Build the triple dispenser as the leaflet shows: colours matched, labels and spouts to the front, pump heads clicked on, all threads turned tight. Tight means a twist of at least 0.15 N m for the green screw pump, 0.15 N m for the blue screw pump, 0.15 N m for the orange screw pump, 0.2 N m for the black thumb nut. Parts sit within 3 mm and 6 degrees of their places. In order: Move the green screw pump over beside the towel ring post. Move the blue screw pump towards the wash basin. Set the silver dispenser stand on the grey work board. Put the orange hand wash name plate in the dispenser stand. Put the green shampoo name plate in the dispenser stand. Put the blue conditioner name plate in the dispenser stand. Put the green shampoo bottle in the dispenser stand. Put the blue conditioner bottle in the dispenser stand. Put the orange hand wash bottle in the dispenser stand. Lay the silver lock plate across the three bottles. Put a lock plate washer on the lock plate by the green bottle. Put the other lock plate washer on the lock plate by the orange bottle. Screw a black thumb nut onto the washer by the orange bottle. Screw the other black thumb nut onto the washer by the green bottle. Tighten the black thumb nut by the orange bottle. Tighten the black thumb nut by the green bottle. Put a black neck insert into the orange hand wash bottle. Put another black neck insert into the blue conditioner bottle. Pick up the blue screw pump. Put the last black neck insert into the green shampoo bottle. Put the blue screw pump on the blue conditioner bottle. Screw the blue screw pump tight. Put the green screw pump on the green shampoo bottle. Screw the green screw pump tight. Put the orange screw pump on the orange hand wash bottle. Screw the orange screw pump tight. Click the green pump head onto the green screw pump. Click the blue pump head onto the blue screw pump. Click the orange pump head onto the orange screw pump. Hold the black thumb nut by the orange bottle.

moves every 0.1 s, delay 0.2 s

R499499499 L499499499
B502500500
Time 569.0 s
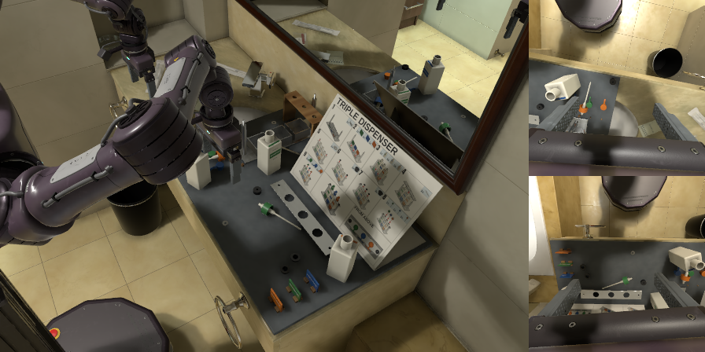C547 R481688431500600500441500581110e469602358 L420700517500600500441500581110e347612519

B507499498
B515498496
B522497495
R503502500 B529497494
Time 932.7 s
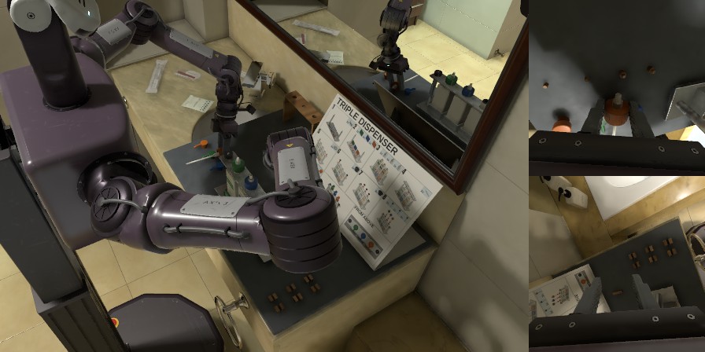C547 R538717397530595495406529482046e516618334 L473762515489594467538473412035e420653529

L475492491506466501500
L474498490505462500500
L473500490504461499500
L474501490502460498500e452499497
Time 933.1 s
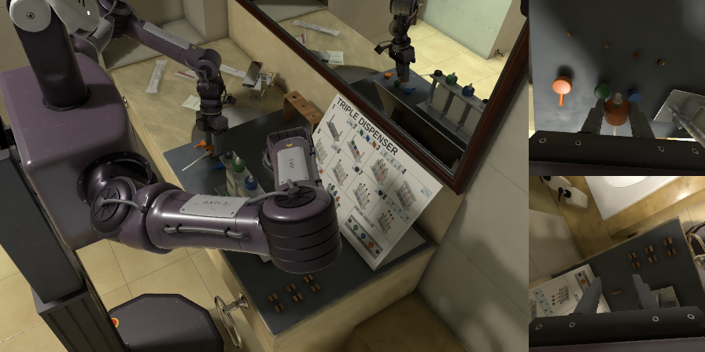C547 R537716397530595495406529482046e516618334 L464757512501596472572480433035e402651533

L474501490500460498500e455497494
L474501490498461497500e456496491
L474502490497462496500
L475503491496465495500
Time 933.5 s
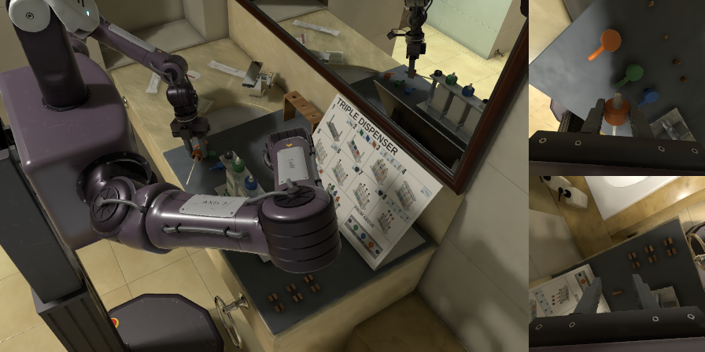C547 R537716397530595495406529482046e516618335 L453758508519596481597478487035e379651532

L481508493497474496500
L488513495497483497500
L495514498498492499500
L498513500500498500500
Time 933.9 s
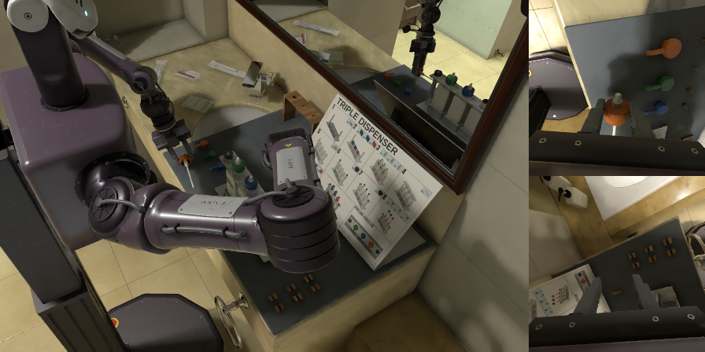C547 R537716397530595495406529482046e516618335 L443761505532594488591473532035e363649527

L500507499
hold
L499499499
hold
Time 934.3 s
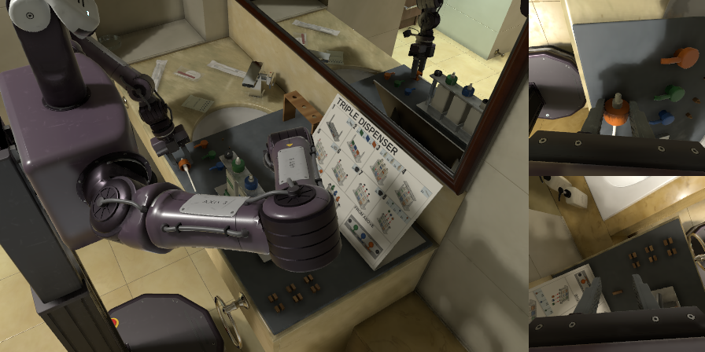C547 R538717397530595495406529482046e516618335 L443765505533594488589473537035e364650527

L499500499500500500511
L500500499
hold
hold
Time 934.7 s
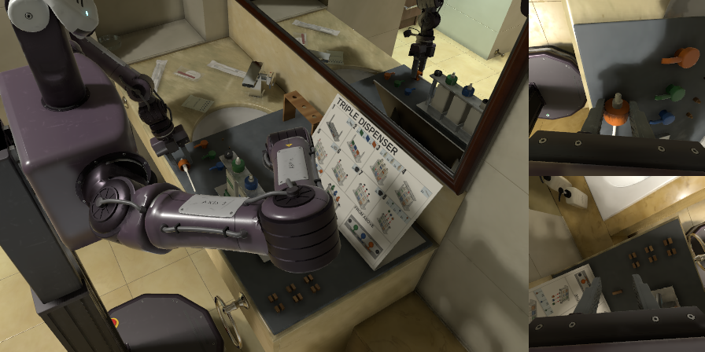C547 R537716397530595495406529482046e516618335 L442765505533594488589473537035e364650527

hold
hold
hold
hold
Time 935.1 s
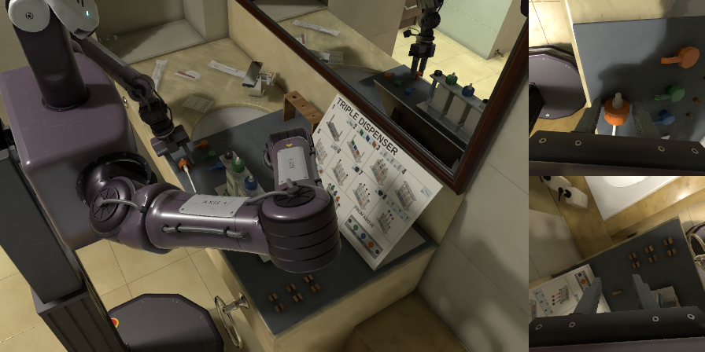C547 R537716397530595495406529482046e516618335 L443765505533594488589473537046e364650527

L500500498494501501504
L500501497487501501500
L501501495482502502500
L501501495480503503500
L501501495479503503500
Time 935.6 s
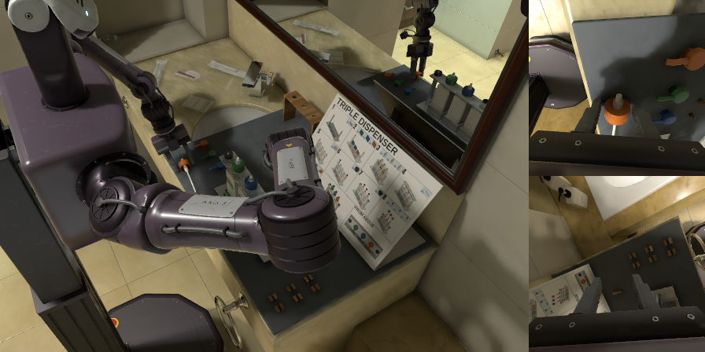C547 R537716397530595495406529482046e516618335 L443766504532592476590479539046e365650528

L500500495479502502500
L500499496483501502500
L500498497488501501500
L500498498494501500500
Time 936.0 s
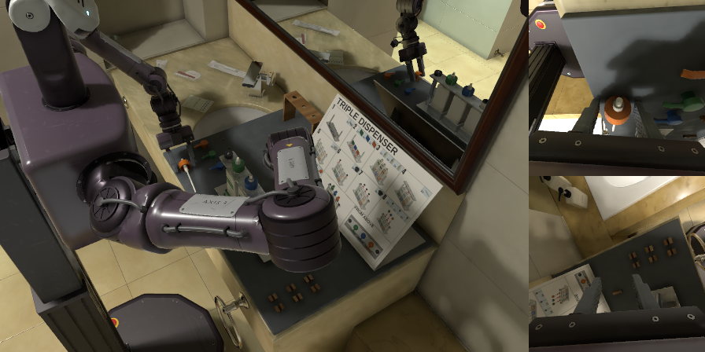C547 R537717397530595495406529482046e516618335 L443766502526581447592496539050e372653530

hold
L500500499500500500500
hold
L500499499500500500460
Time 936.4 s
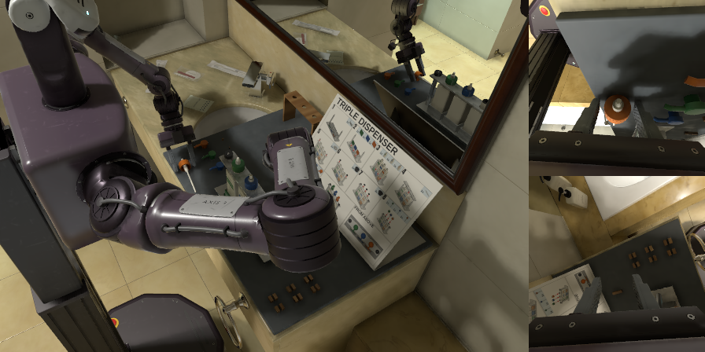C547 R537716397530595495406529482046e516618335 L443766502525576440592499538050e375654531

L499499499500500500460
L499499499500500500460
hold
hold
L500500499500500500460
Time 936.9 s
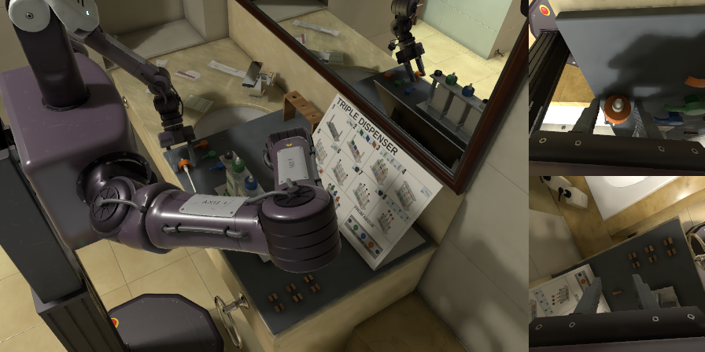C547 R537716397530595495406529482046e516618335 L443766502525576440592500538049e376654531

L500500499500500500490
L500499499500500500490
L500498499500500500490
L499488499
L499476499
L501463498501501499500
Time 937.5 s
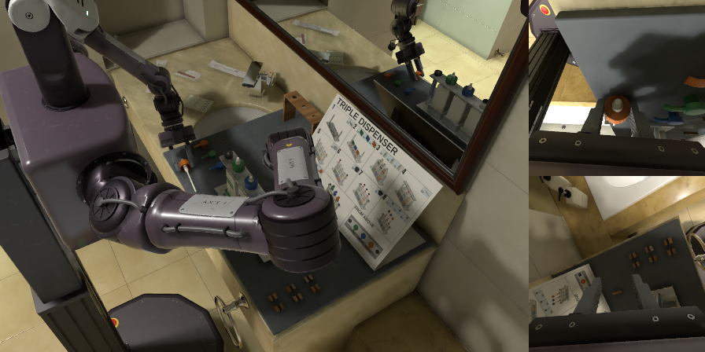C547 R537716397530595495406529482046e516618335 L443766502525576440592500538035e376654531

L504455494502503496500
L515457483507511488500
R500500499 L527463472512518480500
L534465466516522476500
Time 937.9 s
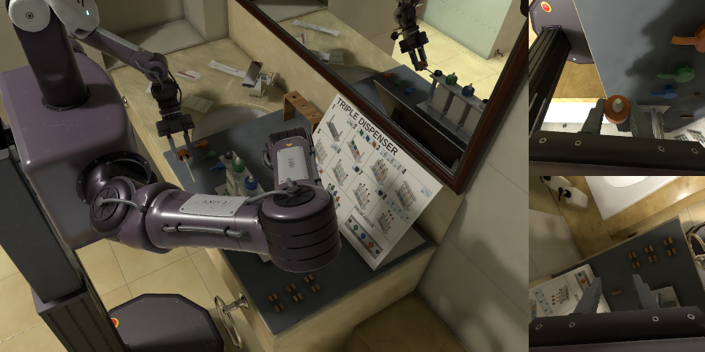C547 R537716397530595495406529482046e516618335 L444751501526576441593497537035e367649529

L536466464518524474500
L536466463519524474500
L535466463520524474500
L535465464521524475500e524497510
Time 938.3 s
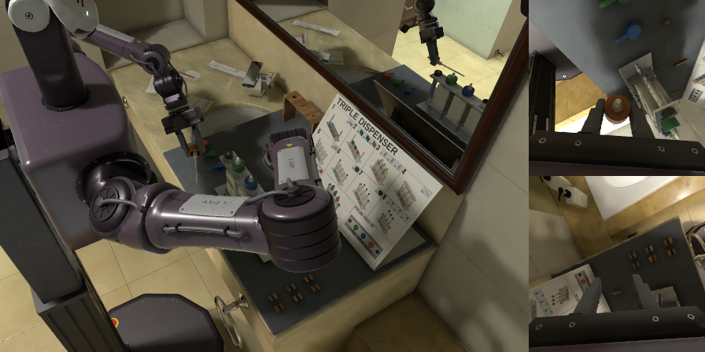C547 R538717397530595495406529482046e516618335 L458735487535578449591459501034e365648528

L536465464522524477500e534494512
L536466464523524478500
L535467463524523478500
L535465463525523479500
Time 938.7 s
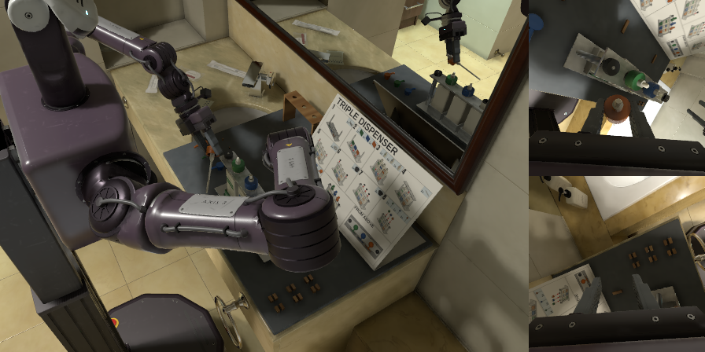C547 R537716397530595495406529482046e516618335 L474720471548578459562437453034e375646531

L535465464526523480500
L535465464527522481500e570476492
L535465464527521482500e569470484
L532467466526520484500e562469477
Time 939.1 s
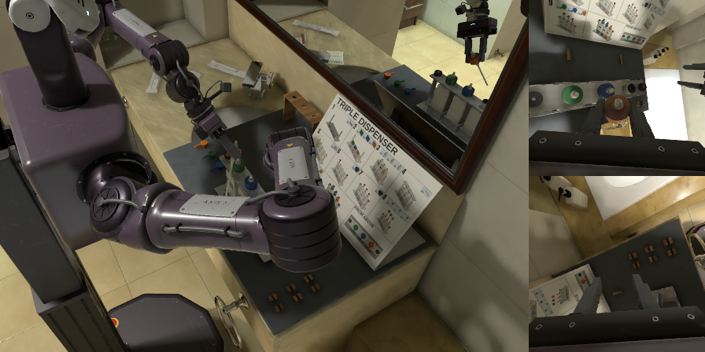C547 R538717397530595495406529482046e516618335 L490705455559574469518450415034e401642534

L528472470524517486500
L520485478518513490500
L512498486512508494500
L505509494506504496500
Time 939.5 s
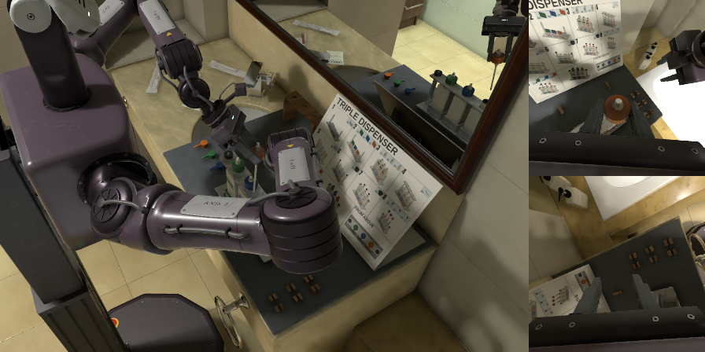C547 R538717397530595495406529482046e516618335 L505691441569569478482487403034e428629524

L500514499
L498509501
hold
hold
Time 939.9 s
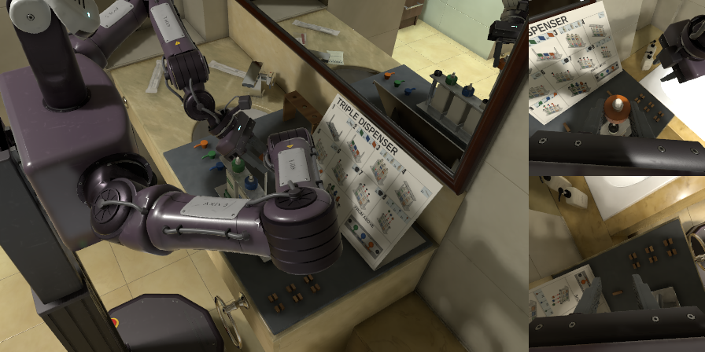C547 R538717397530595495406529482046e516618335 L509694436572567480473500404034e435629520

L498499499
L498500500
L498505500
L498511500
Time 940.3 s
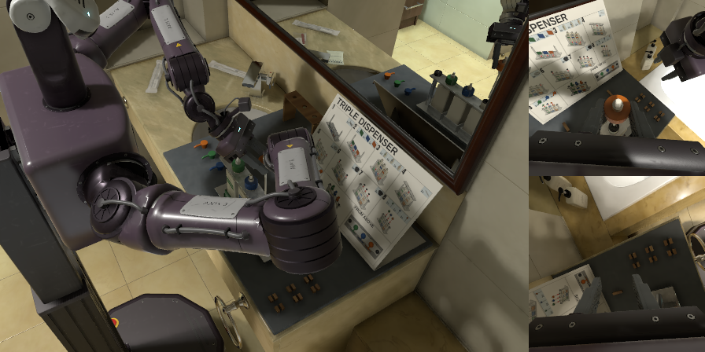C547 R538717397530595495406529482046e516618335 L509695437572567480474500404035e435630520

L499515500
L499520501
L498528501e502516502
L498536500
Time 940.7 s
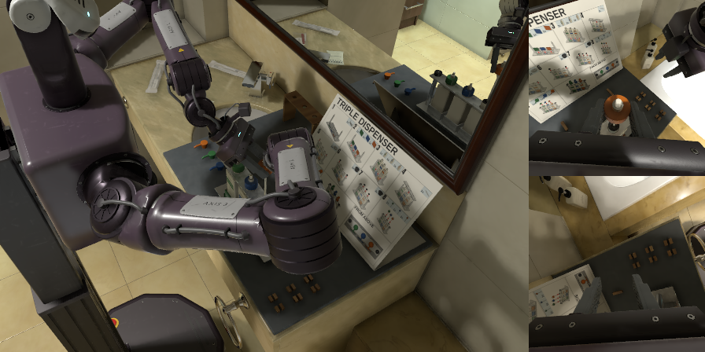C547 R538717397530595495406529482046e516618335 L509699437572567480473500404034e436633520

L498538500
L498536501
L498528501
L499518500
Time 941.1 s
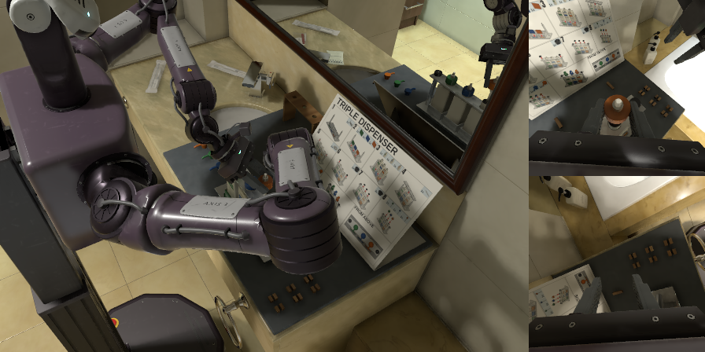C547 R538717397530595495406529482046e516618335 L509714437572567480474500404034e437642521

L498508499
hold
hold
hold
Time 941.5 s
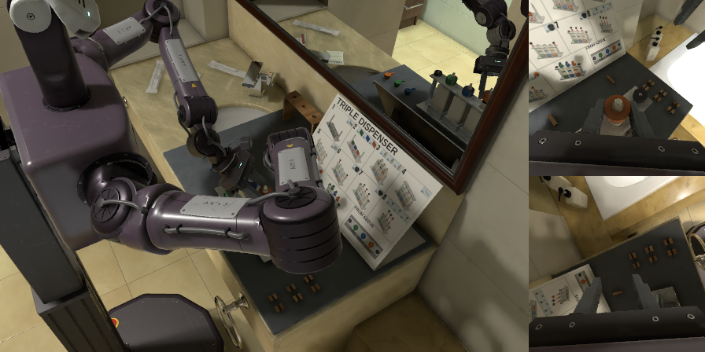C547 R538717397530595495406529482046e516618335 L509723437572567480474500404035e437647521

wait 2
L499501500
L499504499
L499504499
L498503500
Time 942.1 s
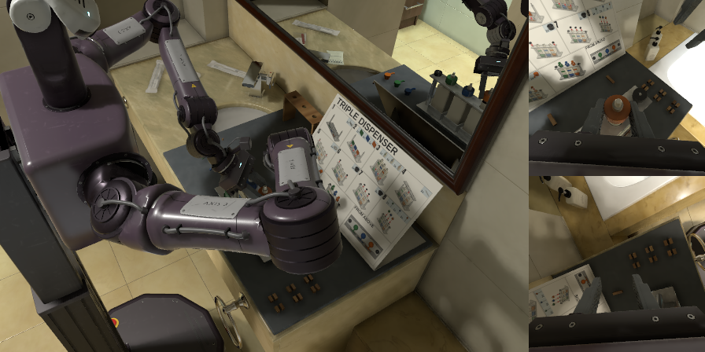C547 R538717397530595495406529482046e516618335 L509724437572567480474500404034e437647521

L498504500
L498505500
L499503500
hold
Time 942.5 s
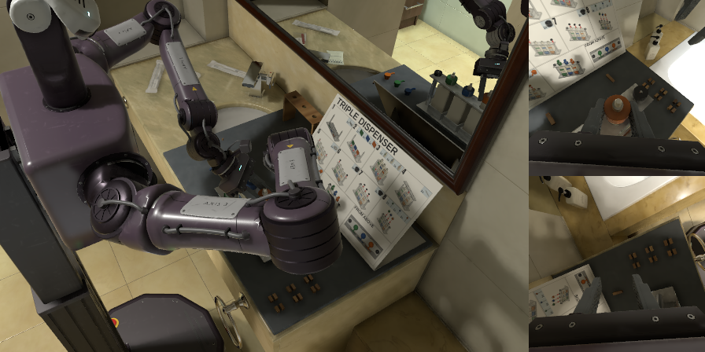C547 R538717397530595495406529482046e516618335 L509726436572567480474500404034e437648521

hold
hold
L498502500501500500500
L498504500501500500511
L499503501
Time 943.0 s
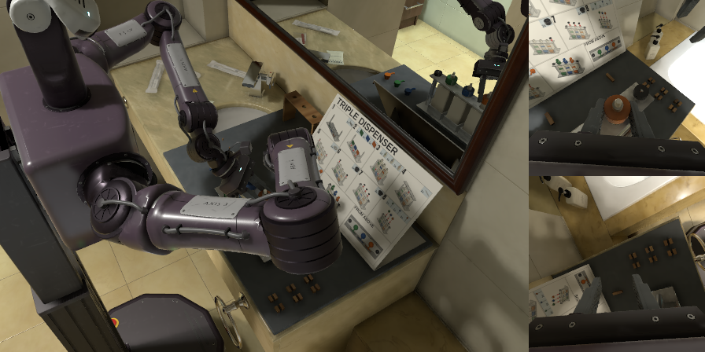C547 R538717397530595495406529482046e516618335 L509727436572567480473500404034e437649520

hold
hold
hold
hold
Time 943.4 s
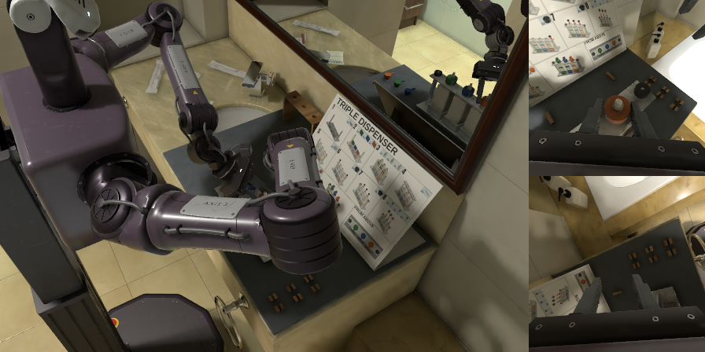C547 R538717397530595495406529482046e516618335 L509728436572567481473500404045e438649520

L499500500500500501500
L498500499501501506500
L498500499503501512500
L498501500505500519500e524487483
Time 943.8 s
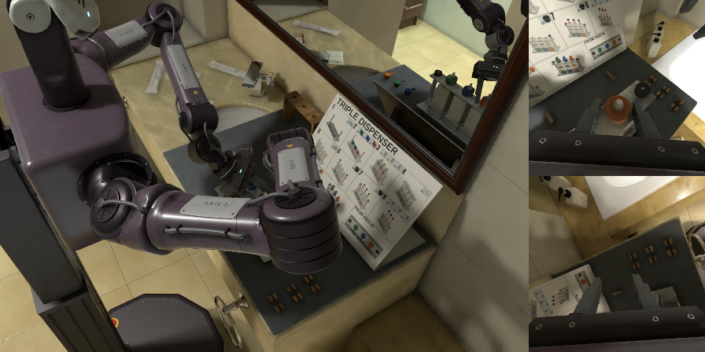C547 R538717397530595495406529482046e516618335 L508728436570568481473500404045e438649520

L497501501507499524500
L497500501508499526500
L496500501507499527500
L496500501507499527500
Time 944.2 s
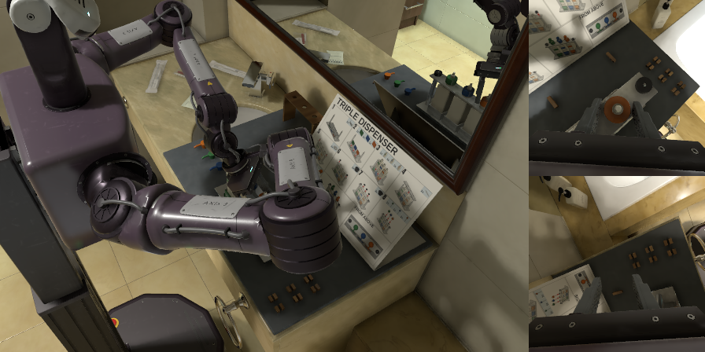C547 R538717397530595495406529482046e516618335 L508729437547587487473500404045e447645513

L496499501507500525500e526484461
Re500497503 L496498500506500520500e521482464
L497498500504500514481e515484469
L498499501502500508500
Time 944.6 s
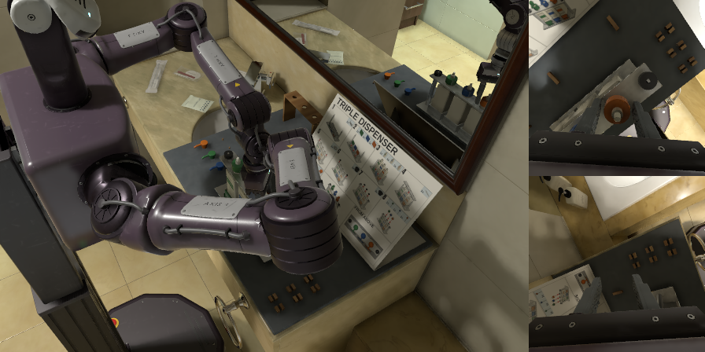C547 R538717397530595495406529482046e516618335 L507729437510599497474500404045e458639498

hold
hold
hold
hold
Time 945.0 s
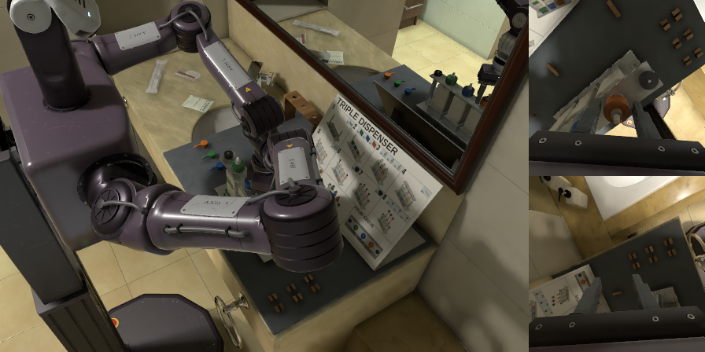C547 R538717397530595495406529482046e515617335 L507729437500600500474500403040e462634490

L498500500500502500500
L498500500500514500500e501492495
L499500500500529500500
L499500500500542500500
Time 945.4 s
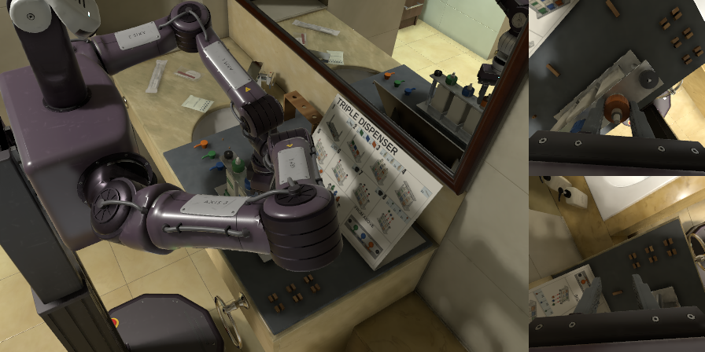C547 R538717397530595495406529482046e515617335 L507729437500600500470500405035e462634490

L499500500499551500500
L499500500499555500500
L498500500500556499500
L498500500500556499500e499482488
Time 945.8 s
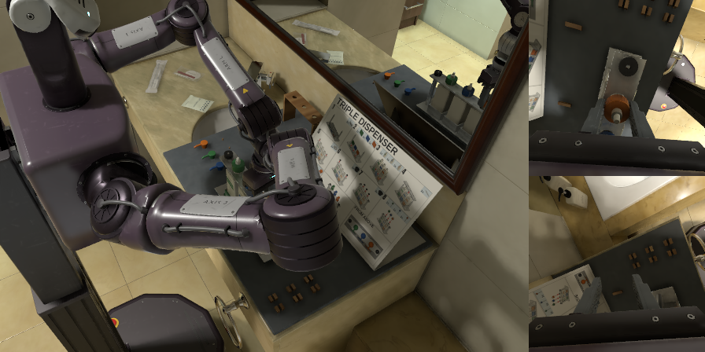C547 R538717397530595495406529482046e515617335 L507729437500600500417500445035e462628488

L499500500500555500500
L499500500500555500500
L499500500500553500500
L499500500500544500500
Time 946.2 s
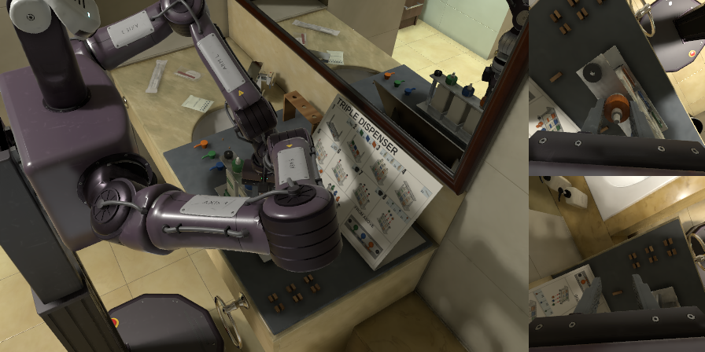C547 R538717397530595495406529482046e515617335 L507729437500600500404500527035e461620483

L499499500500531500500
L499499500499517500500
hold
hold
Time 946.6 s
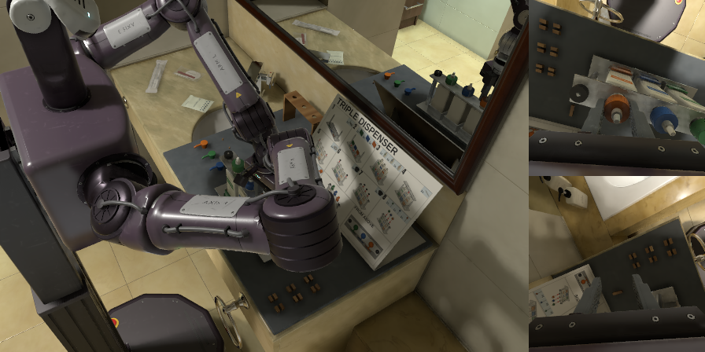C547 R538717397530595495406529482046e515617335 L507729437500600500435499576035e461615478

L499499500500500499510
hold
hold
hold
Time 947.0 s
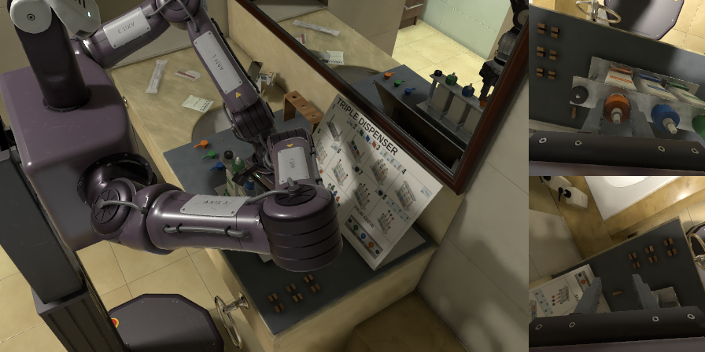C547 R538717397530595495406529482046e515617335 L507729437500600500436500577035e461614478

L498500501500497500500
L498500501500485500500
L498499501500472500500
L498499501500459500500
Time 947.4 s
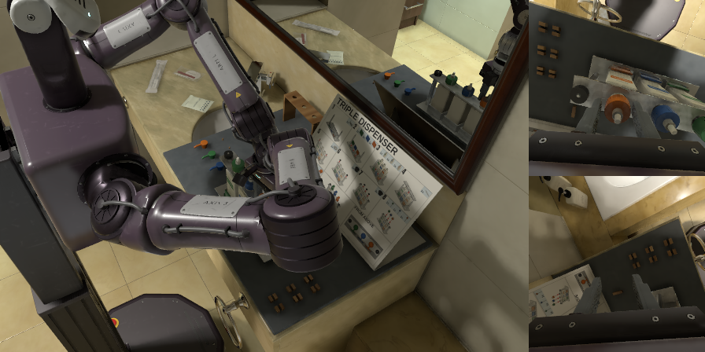C547 R538717397530595495406529482046e515617335 L507729437500600500433500574045e461614478

L499500500500450500500
L499500500500446500500
L499499501500445500500
L498499500500446499500
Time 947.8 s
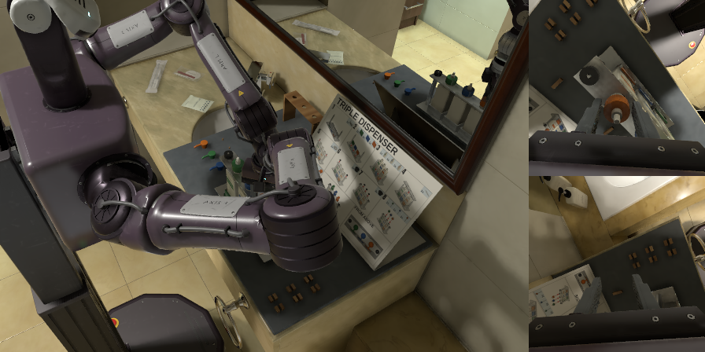C547 R538717397530595495406529482046e515617335 L507729437500600500400500506045e462622484

L498500500500446499500
L498500500500445500500
L499499500500445500500
L499499501500445500500e501513504
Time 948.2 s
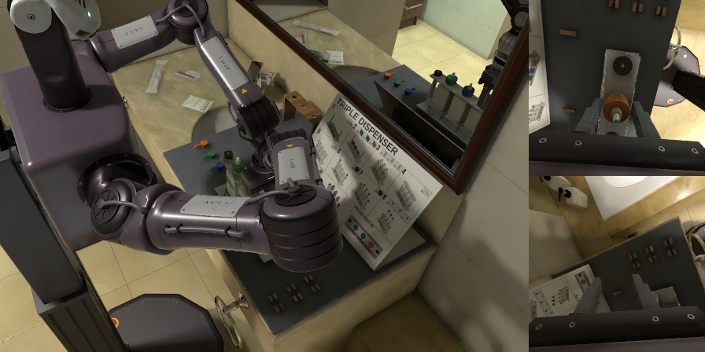C547 R538717397530595495406529482046e515617335 L507729437500600500422500438045e462627488

L498500501500445500500e501502499
L498500500500446500500e501498497
L499499500500446500500e501501498
L499499500500445500500e501501498
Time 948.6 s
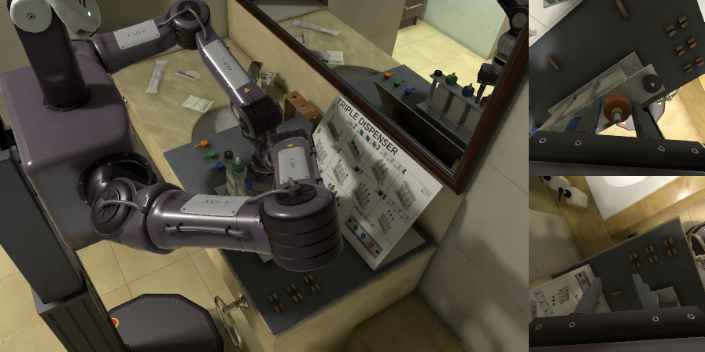C547 R538717397530595495406529482046e515617335 L507729437500600500495500400045e462632490

L498499500500445500500e501503499
L498499500500445500500e501501498
L498500501500446500500e501501498
L499500500500446500500e501501498
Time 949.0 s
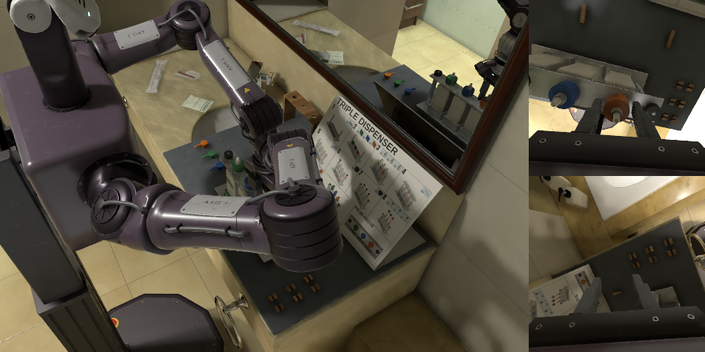C547 R538717397530595495406529482046e515617335 L507729437500600500571500430045e462632490

L499499500500445500500e501500498
L498499501500445500500e501500498
L498499501500446500500e500500500
L498500500500446500500e501503499
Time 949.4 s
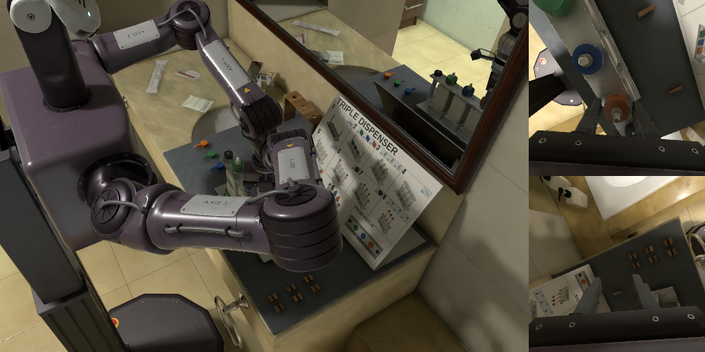C547 R538717397530595495406529482046e515617335 L507729437500600500600500506045e462632489

L499499500500445500500e501501498
L499499500500445500500e501500498
L498499500500445500500e501501498
L498500500500445500500
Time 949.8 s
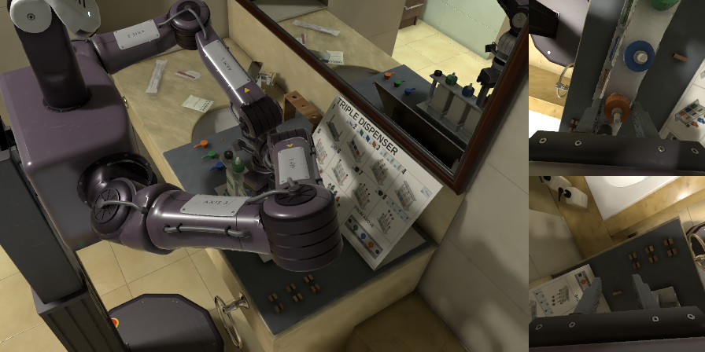C547 R538717397530595495406529482046e515617335 L507729437500600500562500578045e462632490

L498500501500447500500
L499499501500457500500e500512504
L499499501500470500482
L498499501500484500500
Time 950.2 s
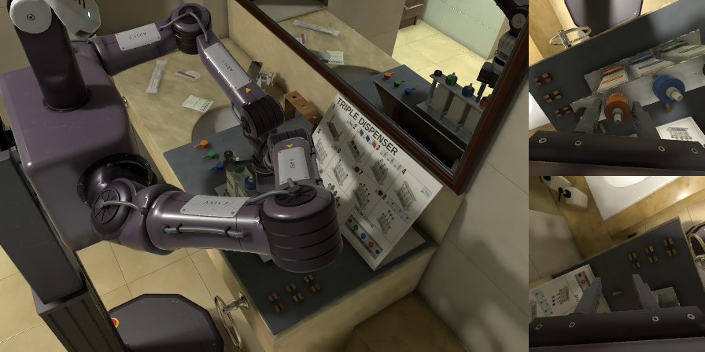C547 R538717397530595495406529482046e515617335 L507729437500600500480500598045e462636491

L498499500500495500500
hold
hold
hold
